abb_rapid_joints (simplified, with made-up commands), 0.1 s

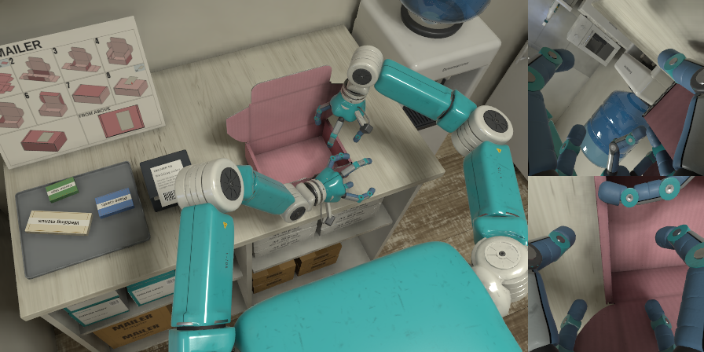R joints 77 49 -52 85 90 -99 6, 527 -206 968, 0 13 -99, 72 69 9, 89, tips 0 -52 123, 51 0 124, 0 51 123, -51 0 124. L joints 114 7 -125 93 128 42 -13, 408 -213 932, 18 -96 -21, 5 22 -97, 92, tips 0 53 123, 53 0 123, 0 -53 123, -53 0 122. Torso joints 391. Base. Camera -70 240 1901, 48 -20 -85, -35 -94 2
T_ROB_R: MoveAbsJ [76.9,48.9,-52.2,84.6,89.8,-98.5,6.3], v10, fine, tool0;
T_ROB_R: g_MoveTo 89.3;
T_ROB_R: Set_thumb [0.0,-51.7,122.9];
T_ROB_R: Set_index [50.9,0.0,123.5];
T_ROB_R: Set_middle [0.0,51.0,123.3];
T_ROB_R: Set_ring [-51.0,0.0,123.5];
T_ROB_L: MoveAbsJ [113.9,7.5,-124.7,92.9,127.9,42.2,-13.0], v10, fine, tool0;
T_ROB_L: g_MoveTo 92.2;
T_ROB_L: Set_thumb [0.0,53.0,123.1];
T_ROB_L: Set_index [52.6,0.0,123.0];
T_ROB_L: Set_middle [0.0,-52.5,123.0];
T_ROB_L: Set_ring [-53.1,0.0,122.3];
Set_torso [391.2];
Set_base [0.0,0.0,0.0];

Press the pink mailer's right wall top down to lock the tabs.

T_ROB_R: MoveAbsJ [71.0,51.6,-44.6,85.1,97.7,-90.6,5.1], v400, fine, tool0;
T_ROB_R: g_MoveTo 92.2;
T_ROB_R: Set_thumb [0.0,-52.7,122.9];
T_ROB_R: Set_index [52.5,0.0,123.4];
T_ROB_R: Set_middle [0.0,52.5,123.1];
T_ROB_R: Set_ring [-52.6,0.0,123.3];
T_ROB_L: MoveAbsJ [112.8,7.4,-124.6,92.1,126.7,40.5,-10.5], v100, fine, tool0;
T_ROB_L: g_MoveTo 92.7;
T_ROB_L: Set_thumb [0.0,53.3,123.0];
T_ROB_L: Set_index [52.9,0.0,123.0];
T_ROB_L: Set_middle [0.0,-52.8,123.0];
T_ROB_L: Set_ring [-56.4,0.0,122.4];
Set_torso [390.1];
Set_base [-0.1,0.0,0.0];
